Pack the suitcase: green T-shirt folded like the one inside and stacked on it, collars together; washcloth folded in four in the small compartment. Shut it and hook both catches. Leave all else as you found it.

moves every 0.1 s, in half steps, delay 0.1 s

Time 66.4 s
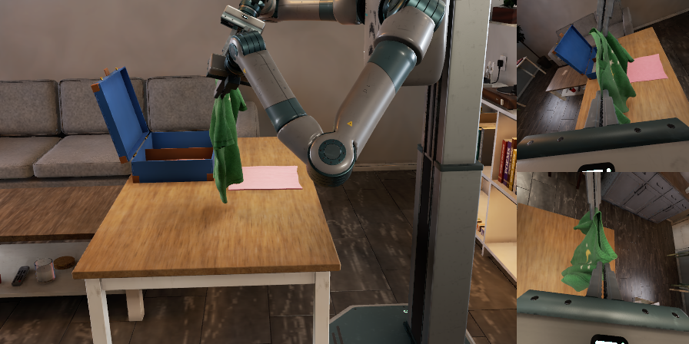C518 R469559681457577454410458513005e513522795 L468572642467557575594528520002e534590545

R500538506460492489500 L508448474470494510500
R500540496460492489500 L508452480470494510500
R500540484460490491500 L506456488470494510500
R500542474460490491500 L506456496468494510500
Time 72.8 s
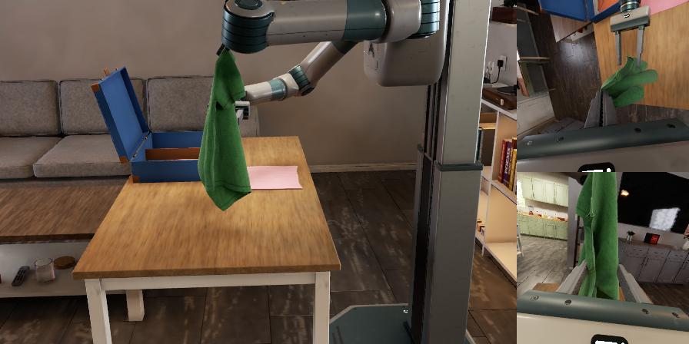C518 R467599658487510401401498513066e537587784 L470546644443581508582557501002e492520561

hold
hold
hold
hold
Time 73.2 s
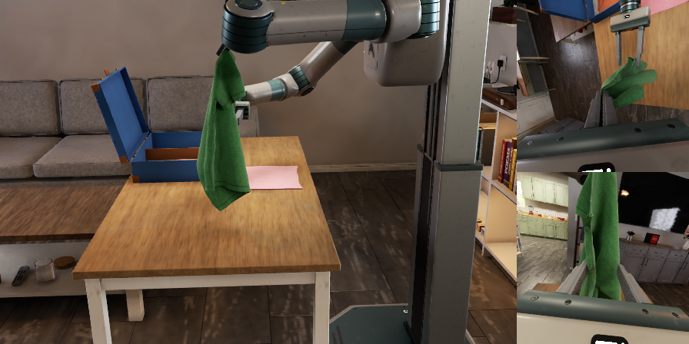C518 R467599658487510401401498513066e537587783 L470546644443581508582557501002e492520561

hold
hold
hold
hold
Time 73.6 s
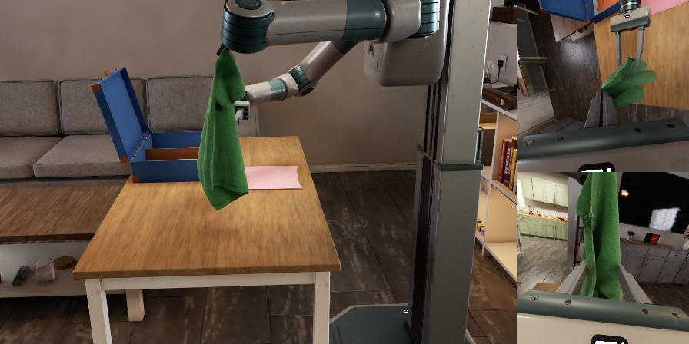C518 R467599658487510401401498513066e537587783 L470546644443581508582557501002e492520561

hold
hold
hold
hold
